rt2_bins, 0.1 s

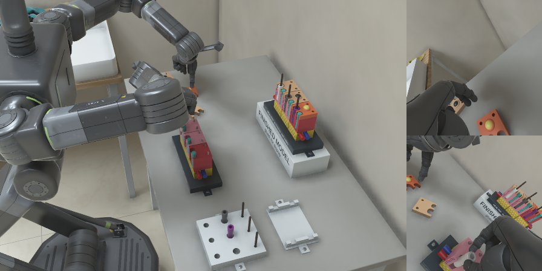R 385 93 143, 3 2 -100, 89 45 3, 4, tips 16 33 124, 16 60 126, 7 45 63, -10 42 56, -22 42 51. L 419 391 75, 0 0 -100, 16 -99 0, 72, tips 15 -3 124, 24 -90 126, 7 -90 125, -10 -40 66, -22 -39 59. Base. Camera 381 -965 1037, 5 73 -68, 100 -7 -1

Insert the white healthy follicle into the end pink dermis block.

0 128 128 125 128 128 128 255 128 128 128 128 128 128 128 128 128 128 128 128 128 128 128 128 128 128 128 128 128 63 128 128 128 128 128 128 128 128 128 128 128 128 128 128 128 128 128 128
